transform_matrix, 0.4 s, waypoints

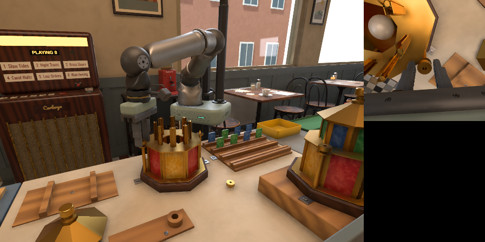R 656 137 131, 0 0 -100, 100 8 0, 31. Base. Camera 1059 485 362, -84 -45 -32, -46 89 -2
matrix: -0.085 0.996 0.002 0.656 0.996 0.085 0.000 0.137 -0.001 0.002 -1.000 0.131; gripper: 0.031
base: 0.000 0.000 0.000

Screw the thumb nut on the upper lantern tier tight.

matrix: -0.841 0.541 0.001 0.656 0.541 0.841 0.000 0.136 -0.001 0.001 -1.000 0.131
